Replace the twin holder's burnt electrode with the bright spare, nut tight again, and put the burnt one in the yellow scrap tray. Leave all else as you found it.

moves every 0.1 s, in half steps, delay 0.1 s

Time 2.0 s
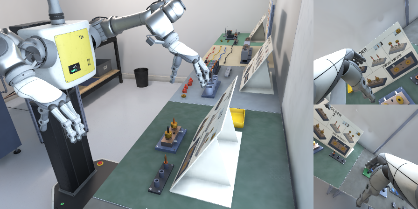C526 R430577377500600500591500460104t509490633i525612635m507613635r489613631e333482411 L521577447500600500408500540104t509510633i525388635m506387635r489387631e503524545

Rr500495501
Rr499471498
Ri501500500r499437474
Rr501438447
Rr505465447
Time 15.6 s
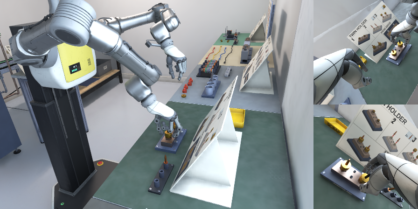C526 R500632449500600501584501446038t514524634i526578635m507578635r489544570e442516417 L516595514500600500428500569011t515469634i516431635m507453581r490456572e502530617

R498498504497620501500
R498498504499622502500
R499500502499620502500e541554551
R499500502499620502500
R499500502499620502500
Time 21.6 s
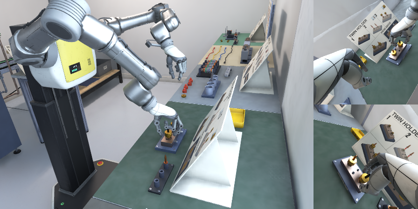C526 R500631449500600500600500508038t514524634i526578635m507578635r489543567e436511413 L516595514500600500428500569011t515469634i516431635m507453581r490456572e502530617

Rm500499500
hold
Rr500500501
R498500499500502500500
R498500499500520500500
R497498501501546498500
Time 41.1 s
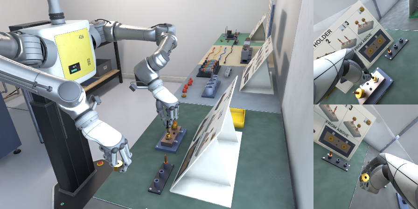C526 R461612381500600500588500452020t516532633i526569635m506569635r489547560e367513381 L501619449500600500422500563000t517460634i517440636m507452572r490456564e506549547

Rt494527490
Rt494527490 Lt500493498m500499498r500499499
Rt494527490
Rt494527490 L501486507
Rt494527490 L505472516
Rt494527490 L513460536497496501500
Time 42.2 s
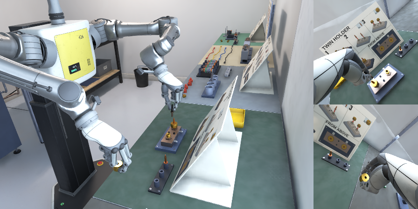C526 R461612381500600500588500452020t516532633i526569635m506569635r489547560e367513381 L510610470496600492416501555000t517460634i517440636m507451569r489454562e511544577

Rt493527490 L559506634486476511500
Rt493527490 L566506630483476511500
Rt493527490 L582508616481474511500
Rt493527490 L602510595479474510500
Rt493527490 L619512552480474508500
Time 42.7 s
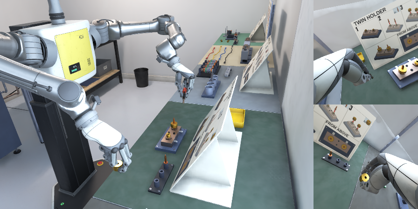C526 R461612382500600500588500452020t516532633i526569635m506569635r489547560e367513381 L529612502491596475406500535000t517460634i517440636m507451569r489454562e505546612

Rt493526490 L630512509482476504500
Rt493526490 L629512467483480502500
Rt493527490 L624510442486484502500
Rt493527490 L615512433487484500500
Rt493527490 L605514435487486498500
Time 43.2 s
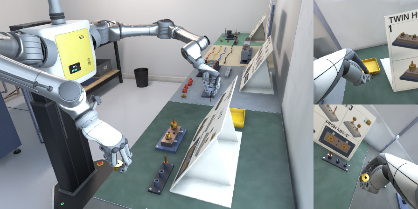C526 R461612381500600500588500452020t516532633i526569635m506569635r489547560e367513381 L563615498491591459401498517000t517460634i517440636m507451569r489454562e508554600

Rt493527490 L584528446490490497500
Rt493527490 L558544462495492497500
Rt493527490 L532546476
Rt492527490 L515536488497498496500
Rt492527490 L503520495
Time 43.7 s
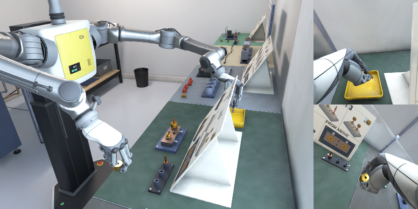C526 R461612381500600500588500452020t516532633i526569635m506569635r489547560e367513381 L581625488494589454401499510000t517460634i517440636m507451569r489454562e509564584

Rt492527490 L498508499
Rt492527490
Rt492527490
Rt492527490
Rt492527490
Rt492527490m501488495 L497502501
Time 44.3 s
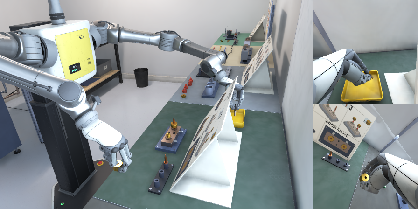C526 R461612381500600500588500452020t516532633i526569635m506569635r489547560e367513381 L581627487495588453401500510000t517460634i517440636m507451569r489454562e509565583

Rt492526490 L498516499
Rt492527490 L501532498
Rt492527490 L502540496
Rt492527489 L503538499
Rt492527489 L501528507500498500500
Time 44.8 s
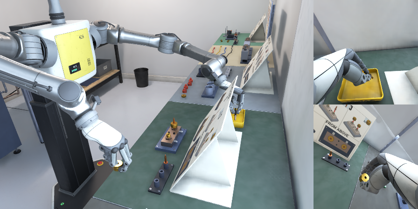C526 R461612381500600500588500452021t516532633i526568635m508569635r489547560e367513381 L582634486495588453401500510000t517460634i517440636m507451569r489454562e508569580

Rt492527490 L500520513t500496499i501504499
Rt492527490 L499516520t500499500i500501500
Rt492527490 L499518520t500501500i500499500
Rt492527490 L498518517
Rt492527490 L498516513t500501500i500499500
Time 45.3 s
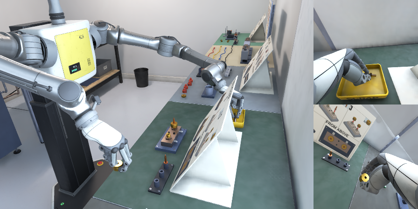C526 R461612382500600500588500452021t516532633i526568635m508569635r489547560e367513381 L582640489495588454400500510000t517461634i517439636m507451569r489454562e507572581

Rt492527490 Lt500501500i500499500
Rt492527490 Lt499504500i499495500
Rt492527490 Li499494500m500502503r500501504
Rt492527490 Lm500500505r500501506
Rt492527490 Lm500501507r500502507
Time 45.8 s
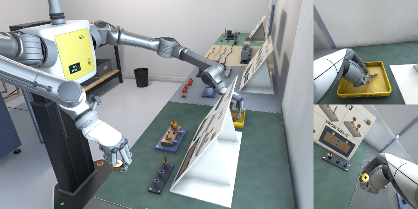C526 R461612381500600500588500452021t516532633i526568635m508569635r489547560e367513381 L583642490495588453400500510006t516465634i517434636m507453571r489455564e507573582

Rt492527490 Lr500501505
Rt492527490 Lm499499503r500501503
Rt492527490m499488495 Lm500500502r500500502
Rt492527490 Lm500500502
Rt492527490 Lm500501503
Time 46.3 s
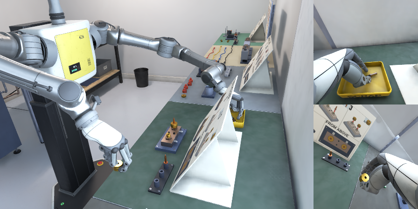C526 R461612381500600500588500452021t516532633i526568635m508569635r489547560e367513381 L583642490495588454400500510007t516466634i517433636m507452577r489456571e507573582

Rt492527490
Rt492527490 L497488501
Rt492527490 L497476501
Rt492527490 L498464504
Rt492527490 L496456503
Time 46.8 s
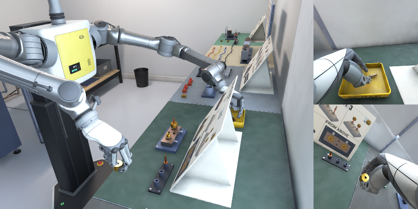C526 R461612381500600500588500452021t516532633i526568635m507569635r489547560e367513381 L583638490496588453400500510007t516466634i517433636m507453580r489456571e508571583

Rt492527490 L493438505
Rt492527490 L485422508500502500500
Rt492527490 L456420520503504499500
Rt492527490 L422430538504506500500
Rt492527490 L395450552506508501500
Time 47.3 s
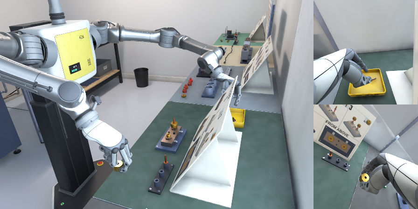C526 R461612381500600500588500452021t516532633i526568635m507569635r489547560e367513381 L574620494496589455401501511007t516466634i517433636m507453580r489456571e509558595

Rt492526490 L378470559508510502500
Rt492526490 L369482554511512501500
Rt492527490 L365484543511514501500
Rt492527490 L362484515513516502500t500503500i500498500
Rt492527491 L365486482515518501500
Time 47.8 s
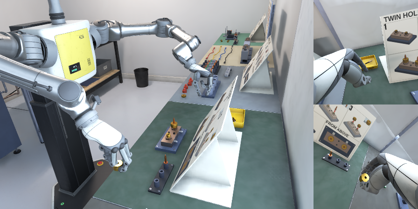C526 R461612382500600500588500452021t516532633i526568635m507569635r489547560e367513381 L540614505493592463402501521007t516466634i517432636m507453580r489456571e505549614

Rt492526491 L380488440517520498500
Rt492526490 L401492404517520498500
Rt492527490i498487496 L424496380517520498500
Rt492527490 L442498367515520497500
Rt492527490 L454498366513518496500
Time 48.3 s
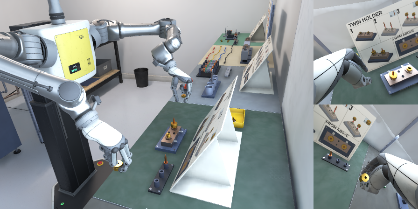C526 R461612381500600500588500452021t516532633i527568635m507569635r489547560e367513381 L516613480491597478407500538010t515469634i517431636m507453580r489456571e511549587

Rt492527490 L457498365513516493500
Rt492527490 L457498365511516492500
Rt492527490 L458498364511516492500
Rt492527490 L460498364511516492500
Rt492527490 L460498364509516491500
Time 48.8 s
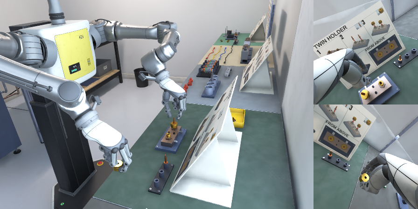C526 R461612381500600500588500452020t516532633i527568635m507569635r489547560e367513381 L506613444494599492414499552010t515469634i517431636m507453580r489456571e505548546

Rt492526490 L461498370508516493500
Rt492526490 L465498381506514492500e428512378
Rt492527490 L471508404505512491500
Rt492526490 L478520430503510495500
Rt492526490 L489532461500506496500
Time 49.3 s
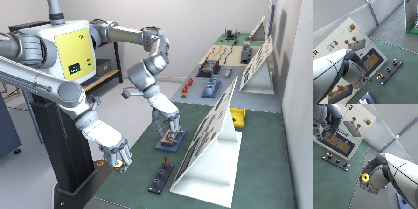C526 R461612381500600500588500452020t516532633i527568635m507569635r489547560e367513381 L497616415499600501421498562010t515469634i517431636m507453580r489456571e488550517

Rt492526490 L496542482
Rt492526490 L500542496
Rt492526490 L500534500
Rt492526490 L498522504
Rt492526490
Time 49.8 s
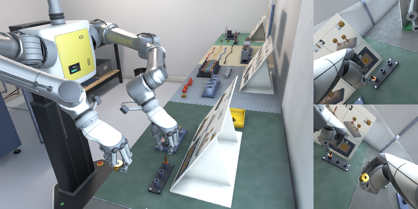C526 R461612381500600500588500452020t516532633i527568635m507569635r489547560e367513381 L497626412500600500422500562010t515469634i517431636m507453580r489456571e485556514

Rt492526490
Rt492526490
Rt492526490
Rt492526490
Rt492526490
Rt493526490
Rt493526490
Rt493526490 L500496504
Rt493526490
Rt493526490m499487494
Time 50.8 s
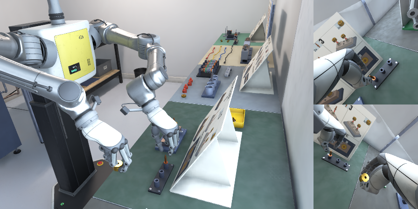C526 R461612381500600500588500452020t516532633i527568635m507569635r489547560e367513381 L497626412500600500422500562010t515469634i517431636m507453580r489456571e485556514

Rt493526490 L496502503
Rt493526491 L496512503
Rt493526491 L498522504
Rt493526491 L500526504
Rt493526490 L500526504
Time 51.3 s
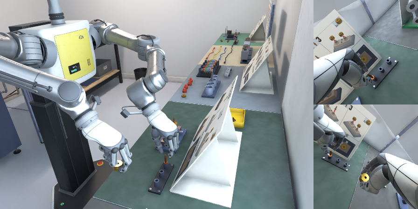C526 R461612381500600500588500452020t515532633i527568635m507568635r489547560e367513381 L497630412500600500422500562010t515469634i517431636m507453580r489456571e484558514

Rt493526491 L498522504
Rt493527491 L496516503
Rt493526491 L496508503
Rt493527491
Rt493527490
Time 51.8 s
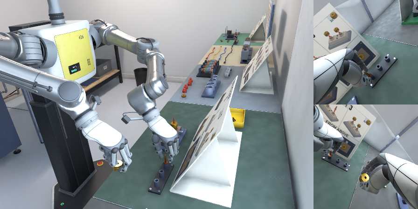C526 R461612381500600500588500452020t515532634i527568635m507568635r489547560e367513381 L497634412500600500422500562010t515469634i517431636m507453580r489456571e483560513

Rt493527490 Lt500496500i500505500
Rt493527490 Lt501494500i500507500
Rt493527490 Li501507500
Rt493527490 Lt501495500i501507500
Rt493527490 Lt501496500i501507500
Rt493527490 Lt501496500i501507499
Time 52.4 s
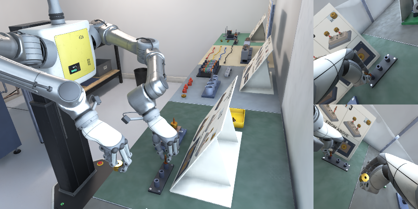C526 R461612381500600500588500452020t515532634i527568635m507568635r489547560e367513381 L497634412500600500422500562000t516462634i517439636m507453580r489456571e483560513

Rt493527490 Lt500499500i500504499
Rt493527490 Lt500494498i501508497m500500499r500500499
Rt493527490 L498494504t501492497i502509497m500500496r500500497
Rt493527490 L498484504t501490497i502509497
Rt493527490i497487495m499488495 L498474504t501491497i501509497m500500497r500500497
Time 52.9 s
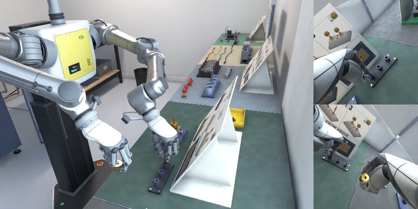C526 R461612381500600500588500452020t515532634i527568635m507568635r489547560e367513381 L497633412500600500422500562000t517461634i518442636m507453578r489456569e484559514

Rt493527490 L498468504t501492498m500500497r500500497
Rt493527490 L498468504t501492498m500500497r500500497
Rt493527490 L500470504
Rt493527490 L500476504t501492498m500500497r500499497
Rt493527490
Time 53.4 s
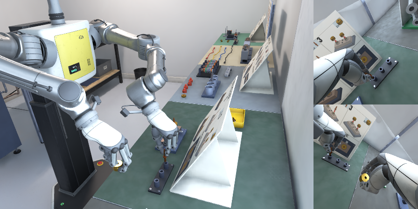C526 R461612381500600500588500452020t515532634i526568635m506568635r489547560e367513381 L497626412500600500422500562000t517461634i518442636m507453573r489456565e485555514

Rt493527490
Rt493527490 Lm500499498r500499498
Rt493527490
Rt493527490 L499492506
Rt493527490 L501480512
Rt493527490 L503464524
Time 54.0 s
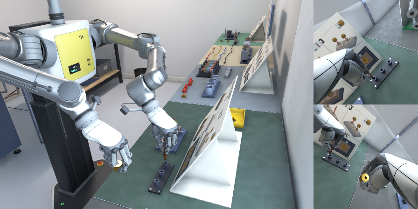C526 R461612381500600500588500452020t515532634i526568635m506568635r489547560e367513381 L497625413500600500422500562000t517461635i518442636m507452570r489454562e486554515

Rt493527490 L506452546e534484538
Rt493527490 L510454568e546482555
Rt493527490 L513474592501500503500
R503498508t493527490 L513490606
R511498519500496500500t493527490 L512498607
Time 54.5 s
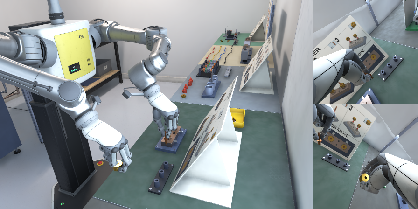C526 R461612381500600500588500452020t515532634i526568635m506568635r489547560e368513381 L500616429500600499422500562000t517461635i518442636m507452570r489454562e499549533

R520496535500490500500t493527490 L510500595
R534496556500486500500t493527490m500488495 L507508573503500504500
R546498569498484499500t493527490 L504514549
R551498576500482500500t492527490e570496509 L502518526
R552498578501480498500t492527490e572494512 L501518512
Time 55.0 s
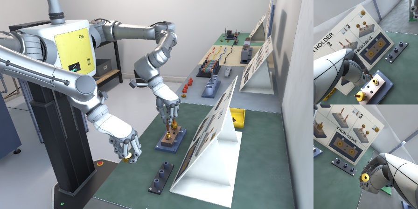C526 R470612394499600500592500462020t515532634i526568635m507568635r489547560e379512382 L502618448499600500422499562000t517461635i518442636m507452570r489454562e506549547

R548496577501480498500t492527490
R542496567500484500500t492527490 L498500504
R531496550500488500500t492527490
R518496530t492527490
R506496514t492527490
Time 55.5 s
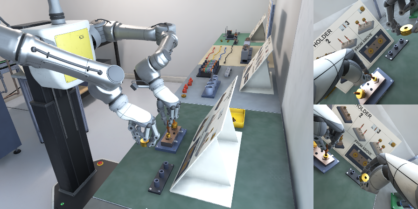C526 R481612410499600500597501476020t515532634i526568635m507568635r489547560e392512385 L502620449498600500422498562000t517461635i518442636m507452570r489454562e506549547

R499498506501498498500t492527490
Rt492527490
Rt492527490
Rt492527490 L498500504498500499500
Rt492527490 L498504504
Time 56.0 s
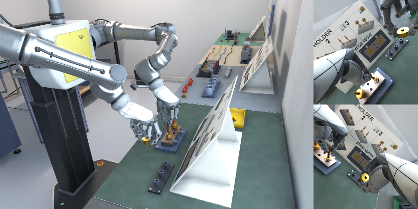C526 R482612411500600501597500477020t515532634i526568635m507568635r489547560e392512385 L502620448498600500422499562000t517461635i518442636m507452570r489454562e506549547

Rt492527490 L499508502498500499500
Rt492527490 L499508502
Rt492527490 L498508504
Rt492527490 L498508504
Rt492527490 L499510502
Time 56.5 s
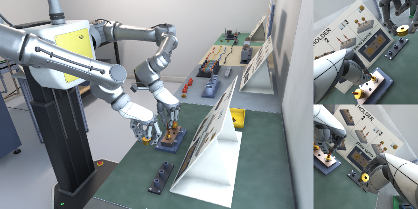C526 R482612411500600501597500477020t515532634i526568635m507568635r489547560e392512385 L502623448499600499422499562000t517461635i518442636m507452570r489454562e505551547

Rt492527490 L499514502t501491497
Rt492527490 L498516504
Rt492527490 L498518504
Rt492527490 L498514504
Rt492527490 L498506504
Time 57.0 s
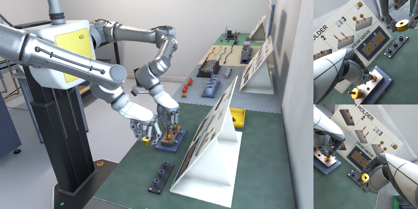C526 R482612411500600501597500477020t515532634i526568635m507568635r489547560e392512385 L502627448499600500422499562000t517461634i517442636m507452570r489454562e505554547

Rt492527490
Rt492527490
Rt492527490
Rt492527490 Lt500495499i501505499
Rt492527490 Lt500499500i500501500
